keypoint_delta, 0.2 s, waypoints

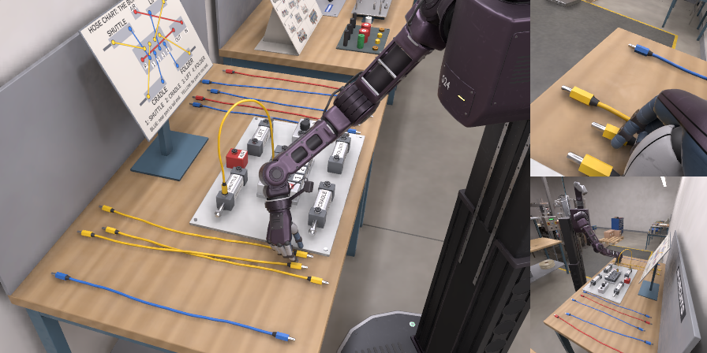R 72 959 867, 42 91 -5, -30 8 -95, 22, tips 14 13 105, 13 58 106, 6 36 62, -8 34 55, -18 33 50. Base. Camera 1839, 0 64 77, 100 1 0

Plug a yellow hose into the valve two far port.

R504508494497501487503499508t498510499i500500500m500500500r500500500l500500500 B500500500
